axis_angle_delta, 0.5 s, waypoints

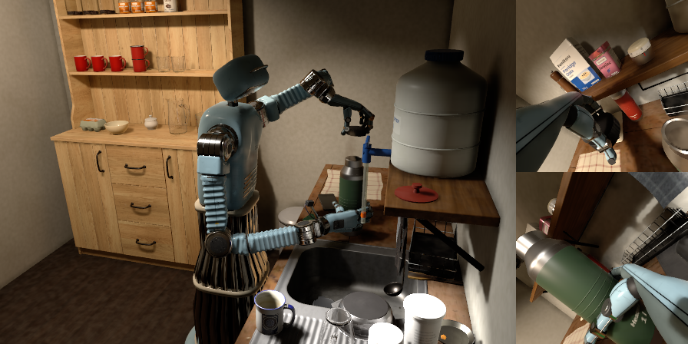R 473 43 103, -17 98 3, 98 17 1, 93, tips 16 32 129, 25 141 127, 7 142 128, -11 140 122, -28 153 105. L 465 157 355, 0 0 -100, -88 -47 0, 73, tips 17 -45 128, 25 -134 128, 7 -135 128, -11 -129 122, -28 -131 106. Camera 615 -1447 795, -30 89 -35, 95 30 -3

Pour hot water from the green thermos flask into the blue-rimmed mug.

right position: 0.1 0.0 0.0; rotation: -0.07 0.27 -0.96 0.2; gripper: 7.5; thumb: 0.1 1.6 0.2; index: 0.0 -1.1 0.1; middle: 0.0 -0.6 0.0; ring: 0.0 -0.2 0.1; little: 0.0 -0.2 0.1
left position: 0.0 0.0 0.0; gripper: 5.8; thumb: 0.1 -1.2 0.0; index: -0.1 1.4 0.0; middle: 0.0 0.9 -0.1; ring: 0.0 0.0 0.0; little: 0.0 0.0 0.0
